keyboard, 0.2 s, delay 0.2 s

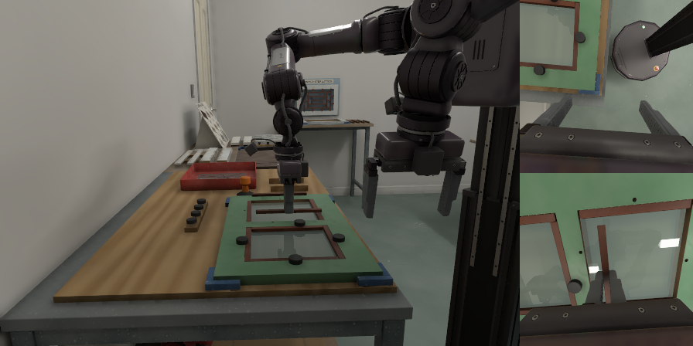R 64 276 803, 0 100 0, -2 0 100, 10. L 229 187 528, 0 98 20, 100 0 2, 110. Camera 330, 0 23 97, 100 2 0

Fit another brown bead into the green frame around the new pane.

R> s1 x10
